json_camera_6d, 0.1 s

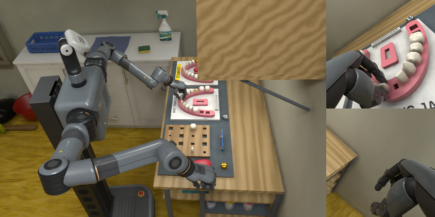R 146 275 1060, 9 73 68, 100 -7 -6, 13, tips 17 26 123, 25 66 125, 6 44 75, -13 40 67. L 112 -71 1820, 15 72 68, -97 23 -2, 1, tips 16 -34 123, 25 -59 124, 6 -45 63, -14 -43 56. Camera 1270, -9 -72 -69
{"right": {"position": [0.146, 0.275, 1.060], "rotation": [-0.006, -0.684, 0.729, 0.996, -0.073, -0.060], "gripper": 0.013, "thumb": [0.017, 0.026, 0.123], "index": [0.025, 0.066, 0.125], "middle": [0.006, 0.044, 0.075], "ring": [-0.013, 0.040, 0.067]}, "left": {"position": [0.112, -0.071, 1.820], "rotation": [0.167, 0.657, -0.735, -0.974, 0.226, -0.019], "gripper": 0.001, "thumb": [0.016, -0.034, 0.123], "index": [0.025, -0.059, 0.124], "middle": [0.006, -0.045, 0.063], "ring": [-0.014, -0.043, 0.056]}}

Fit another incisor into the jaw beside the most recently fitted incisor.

{"right": {"position": [0.148, 0.275, 1.062], "rotation": [-0.006, -0.682, 0.731, 0.996, -0.070, -0.057], "gripper": 0.013, "thumb": [0.017, 0.025, 0.123], "index": [0.025, 0.067, 0.125], "middle": [0.006, 0.043, 0.074], "ring": [-0.013, 0.040, 0.067]}, "left": {"position": [0.111, -0.071, 1.821], "rotation": [0.169, 0.657, -0.735, -0.975, 0.220, -0.027], "gripper": 0.000, "thumb": [0.021, -0.048, 0.119], "index": [0.024, -0.045, 0.119], "middle": [0.006, -0.045, 0.063], "ring": [-0.013, -0.043, 0.056]}}
